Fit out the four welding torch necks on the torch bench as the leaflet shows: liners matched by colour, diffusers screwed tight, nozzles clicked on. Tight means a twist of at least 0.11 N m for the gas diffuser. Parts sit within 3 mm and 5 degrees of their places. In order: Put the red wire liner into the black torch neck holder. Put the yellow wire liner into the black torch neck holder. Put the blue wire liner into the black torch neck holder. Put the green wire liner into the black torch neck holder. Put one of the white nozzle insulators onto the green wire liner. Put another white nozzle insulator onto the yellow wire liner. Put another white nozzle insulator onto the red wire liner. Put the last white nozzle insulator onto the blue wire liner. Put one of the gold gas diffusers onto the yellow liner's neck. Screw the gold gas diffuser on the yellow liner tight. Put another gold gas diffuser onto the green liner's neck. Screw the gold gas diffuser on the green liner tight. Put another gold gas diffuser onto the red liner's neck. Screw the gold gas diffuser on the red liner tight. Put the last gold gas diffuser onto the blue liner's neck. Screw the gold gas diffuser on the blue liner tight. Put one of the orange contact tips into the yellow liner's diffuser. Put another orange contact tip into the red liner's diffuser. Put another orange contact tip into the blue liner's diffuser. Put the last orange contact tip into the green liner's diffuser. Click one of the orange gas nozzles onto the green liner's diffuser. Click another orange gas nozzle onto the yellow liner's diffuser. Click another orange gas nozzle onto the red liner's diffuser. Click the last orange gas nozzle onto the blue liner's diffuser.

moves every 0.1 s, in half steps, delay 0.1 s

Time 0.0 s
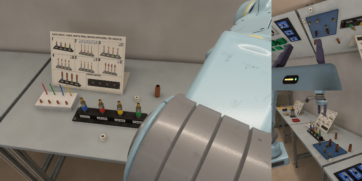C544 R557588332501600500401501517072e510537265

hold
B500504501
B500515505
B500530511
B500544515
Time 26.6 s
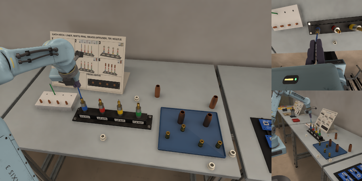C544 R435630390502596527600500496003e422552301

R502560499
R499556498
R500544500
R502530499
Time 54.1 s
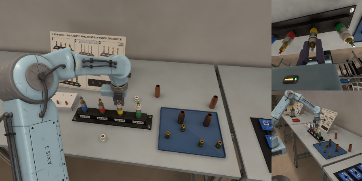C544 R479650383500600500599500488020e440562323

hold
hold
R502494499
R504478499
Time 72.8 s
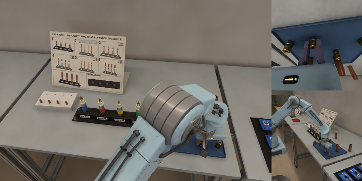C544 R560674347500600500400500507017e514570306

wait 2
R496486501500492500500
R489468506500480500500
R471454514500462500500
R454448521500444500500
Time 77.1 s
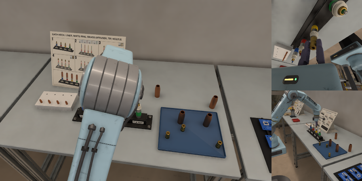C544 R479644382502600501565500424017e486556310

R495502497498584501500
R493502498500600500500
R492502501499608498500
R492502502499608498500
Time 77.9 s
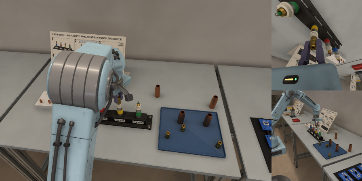C544 R476644382501600499422501437017e472554312

R499504509500608500500
R501504510500612500500
R504504511499614498500
R506504511499616498500
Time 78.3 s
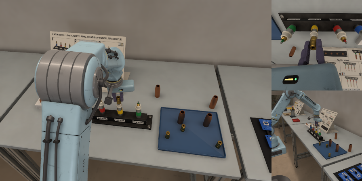C544 R475644384501600499400501505017e468554313

R507504510499616498500
R509504510499618498500
R511504509500616500500
R513504506501616497500
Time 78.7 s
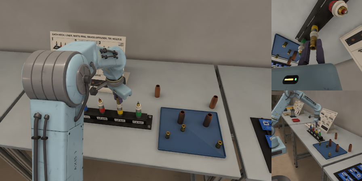C544 R476644385500600499440501580017e462555316

R514504504501614497500
R515504501499616498500
R515504500500616500500
R514504498502616499500
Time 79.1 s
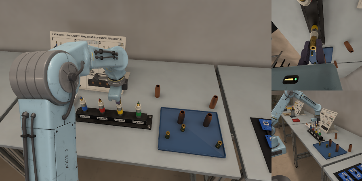C544 R477644386500600500523500597017e455556317

R513502496501616497500
R511502494499618498500
R510502493499616498500
R508502493501614497500
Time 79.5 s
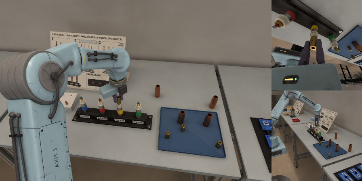C544 R479644385500600500589500545017e448557319

R506502492501616497500e462512506
R506502492501610497500
R504502492501600497500
R503502495501582497500
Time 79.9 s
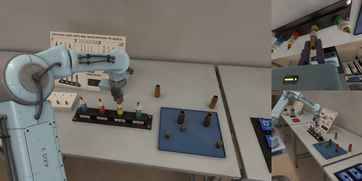C544 R479644383501600501593500464017e439560320

R503502497501562497500e458524513
R504502499501538497500
R506502500499516498500
R506502500
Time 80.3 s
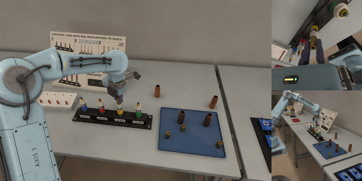C544 R478644382501600501573500431017e432564322

hold
R500500500500500500500
hold
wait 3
R502500499500500500514
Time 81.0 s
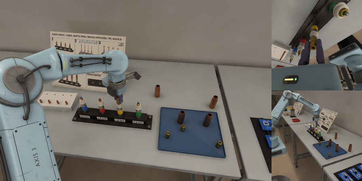C544 R478644382501600501572500431017e431564322

R502500499500500500513
hold
hold
R502502499500494500500
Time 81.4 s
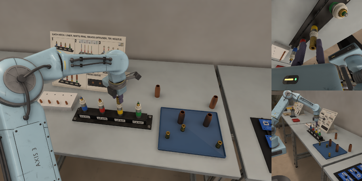C544 R479644382501600501572500431030e432564322

R507502496499484498500
R510502497499470498500
R509500501500448500500
R505500509500426500500
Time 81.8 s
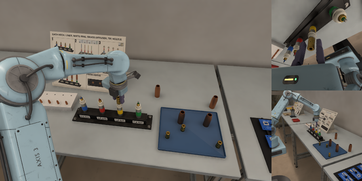C544 R480645382502600501583499444030e433563322

R504500511500406500500
R500500513498392501500
R500498515498388501500
R496500514498388501500
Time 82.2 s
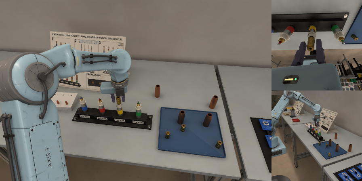C544 R481645384501600501599499515030e442560320

R494500513499390503500
R491500511499390503500
R490500507500388500500
R487500506500388500500
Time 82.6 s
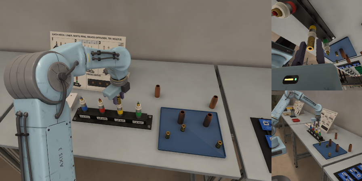C544 R479645387500600500554500584030e450558319

R486500502498388501500
R487502500498390501500
R486500496500388500500
R487500494501390502500
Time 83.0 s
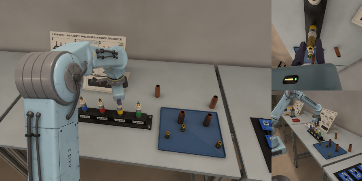C544 R476645387500600499472501596030e457557318

R489500493498388501500
R491500490498386501500
R492500488500388500500
R496500487500390500500
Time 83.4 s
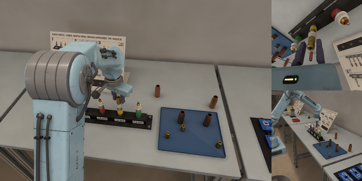C544 R474645385501600499409501541030e462555316

R498500486500390500500
R502500487501390502500
R506500486501386502500
R507500489500390500500
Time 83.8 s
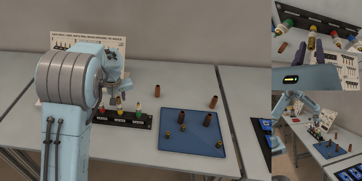C544 R474645382501600499408501460030e468554313

R508500491500390500500
R510500493500394500500
R513500494500394500500
R513500496498392501500
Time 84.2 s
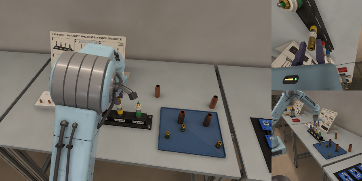C544 R476645381502600500468501405030e475553310

R515500500498394501500
R514500504501398502500
R510500505501410502500
R506500506500426500500
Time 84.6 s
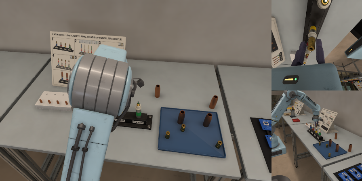C544 R479645381502600500544499410030e482555309

R501500508500450500500
R496498508500470500470
R497500505500486500500
hold
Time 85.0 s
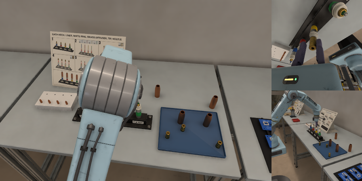C544 R479645382502600501572499430026e486556310

hold
hold
hold
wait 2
R499500498500518500500
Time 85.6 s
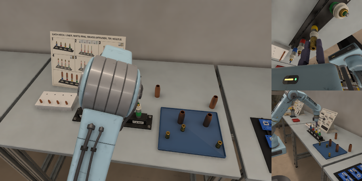C544 R479645382502600501572499431017e486557310

R497500499500540500500
R497500497500564500500
R495500497500582500500
R493500498500598500500
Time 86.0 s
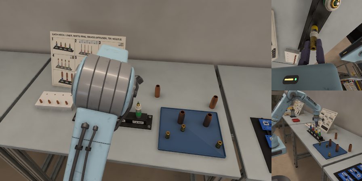C544 R478645382502600500542500409017e483556310

R492502501499604498500
R492502502499608498500
R493502504499608498500
R494502506499608498500
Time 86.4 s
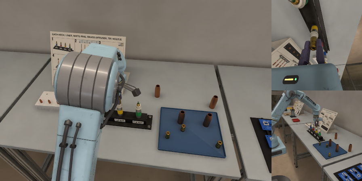C544 R477645382502600499464500407017e476554311

R494502508499610498500
R497502509500610500500
R497502509502610499500
R499502511501612497500
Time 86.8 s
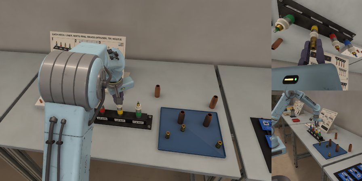C544 R475645383501600499407500463017e470554313

R502502512499614498500
R504502511499614498500
R506502511501616497500
R509502510501616497500e480506509
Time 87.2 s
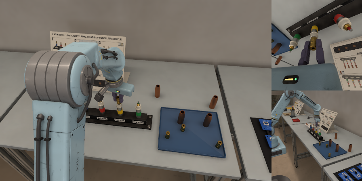C544 R475645384500600499412501547017e463555315

R511502507500614500500e480506510
R511502507500612500500e474506510
R512502505501616497500e471506509
R513502502501618497500
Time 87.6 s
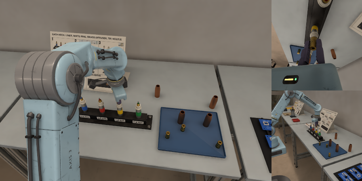C544 R476645386499600499479500598017e458556317

R513502500499616498500
R512502498499614498500
R511502496501614497500
R511500494501616497500
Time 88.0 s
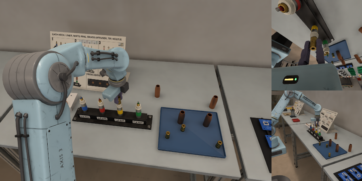C544 R478645385500600500561500579017e451557318

R508500493501618497500
R506500492501614497500
R503500491501616497500
R501500491501608497500
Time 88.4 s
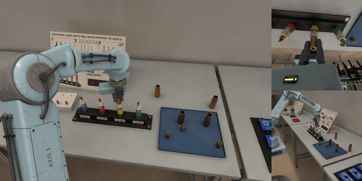C544 R479645384500600501600499503017e442559320

R502500493501598497500
R500500494502580499500
R501500496501560497500
R501500497499536498500
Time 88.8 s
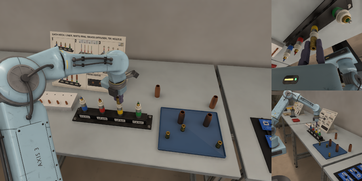C544 R478645383501600501579500439017e433563322

R502500499500514500500
hold
hold
R500500500500500500500
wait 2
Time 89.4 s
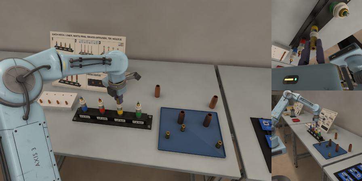C544 R478645382501600501572500430017e431564322

hold
R500500500500500500515
R500500500500500500513
R500500500
hold
